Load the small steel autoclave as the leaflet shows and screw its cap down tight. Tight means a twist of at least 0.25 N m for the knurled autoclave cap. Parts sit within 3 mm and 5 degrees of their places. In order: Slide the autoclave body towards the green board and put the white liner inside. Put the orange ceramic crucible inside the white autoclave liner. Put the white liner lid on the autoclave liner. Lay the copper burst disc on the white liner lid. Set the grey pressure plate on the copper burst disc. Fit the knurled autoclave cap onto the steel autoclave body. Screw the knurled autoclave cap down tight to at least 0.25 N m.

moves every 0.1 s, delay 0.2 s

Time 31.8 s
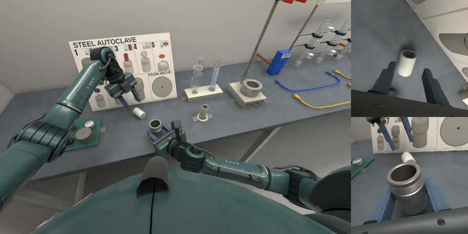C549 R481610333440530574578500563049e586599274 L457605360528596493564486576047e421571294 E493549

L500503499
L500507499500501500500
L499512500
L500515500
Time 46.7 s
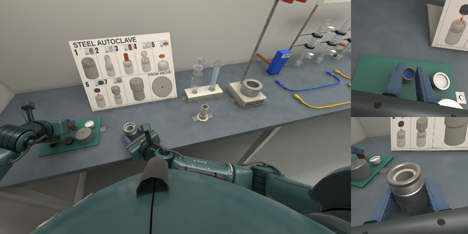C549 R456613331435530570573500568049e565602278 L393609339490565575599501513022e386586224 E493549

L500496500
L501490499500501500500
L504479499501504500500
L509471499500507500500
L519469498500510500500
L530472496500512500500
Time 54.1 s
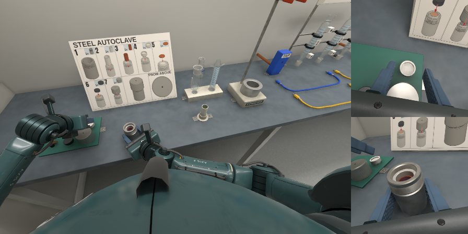C549 R456613331435530570573500568049e565602278 L411606338488571569598499518050e390590234 E493549

L498510509497499500500
L498513511496500500500
L498513508
L499511504499500500500
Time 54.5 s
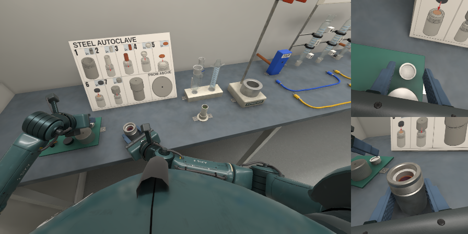C549 R456613331435530570573500568049e565602278 L410610342487574566598500519050e391591238 E493549

L500508501
L500505500
hold
hold
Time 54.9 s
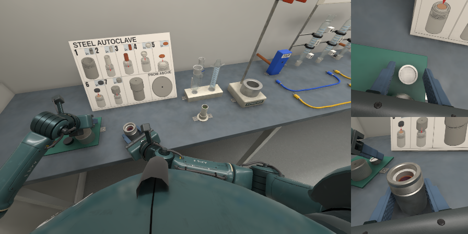C549 R456613331435530570573500568049e565602278 L410614343487575565598501519050e392592238 E493549

L500500500500500500478
hold
hold
hold
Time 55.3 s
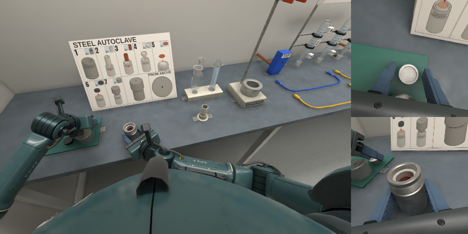C549 R456613331435530570573500568049e565602278 L410614343487575565598501519034e392592238 E493549

hold
hold
L500499500500500500492
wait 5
L501497500
L501492499500501500500
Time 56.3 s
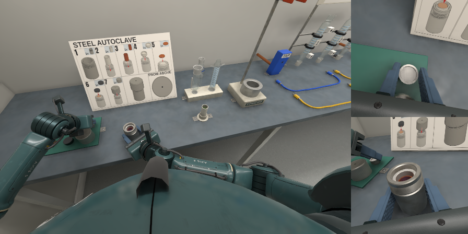C549 R456613331435530570573500568049e565602278 L410614343487575565598501519033e392592238 E493549

L503482499500503500500
L505473499500505500500
L512471497500509500500
L519473495500512499500
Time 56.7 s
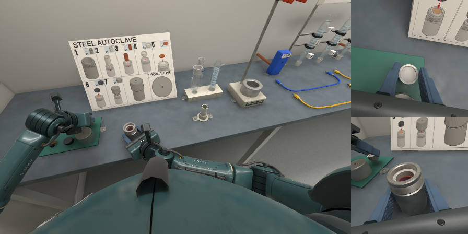C549 R456613331435530570573500568049e565602278 L411607342490575565599501515033e390590240 E493549

L528478493500515499500
L534483492500517500500
L537487491500517500500
L536488490499517500500
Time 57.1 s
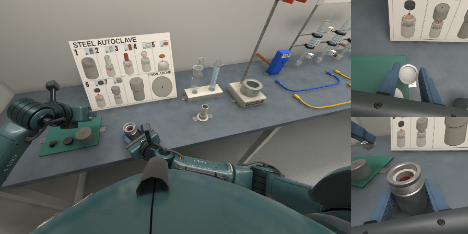C549 R456613331435530570573500568049e565602278 L424596339506575566599500490033e387586242 E493549

L534490491500517500500
L531494492500517499500
L528497493500518499500
L526499493500518500500
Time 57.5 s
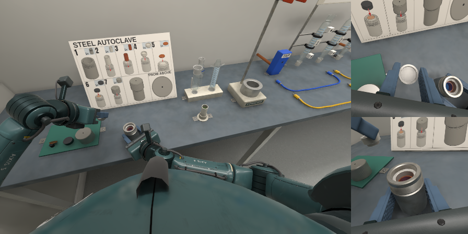C549 R456613331435530570573500568049e565602278 L439592335523575562594500465033e387585245 E493549

L525499493500517500500
L525500493499517499500
L526501493500515499500
L526503493500512500500
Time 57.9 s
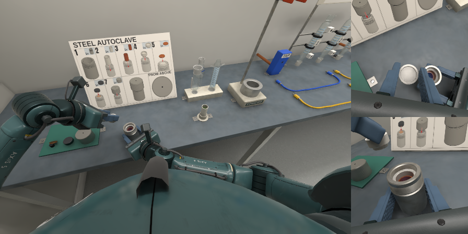C549 R456613331435530570573500568049e565602278 L449592332539575554581500442033e387585248 E493549

L523505493500508500500
L519506494500504500500
L512506496500502500500
L506506498
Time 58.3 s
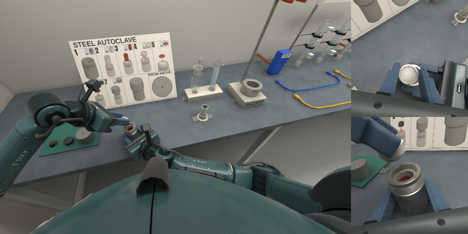C549 R456613331435530570573500568049e565602278 L458594329544575550575500434033e390587250 E493549

L502505499
hold
L500501500
hold
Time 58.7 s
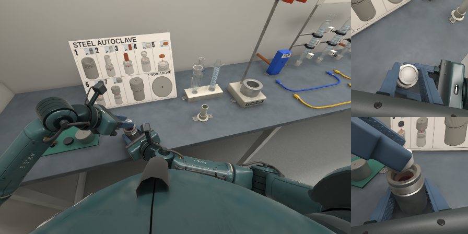C549 R456613331435530570573500568049e565602278 L460596329544575550575500434033e391588250 E493549

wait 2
L500500500
L500502500
L500504499
L500505499
L500505500
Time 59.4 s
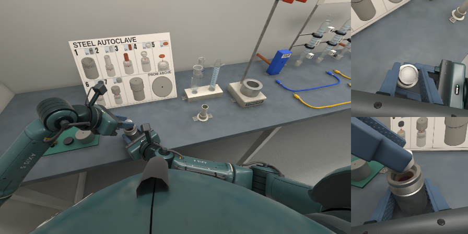C549 R456613331435530570573500568049e565602278 L460597329544575549575500434033e391588249 E493549

L500506500
L500506500
L500505500
L500504500
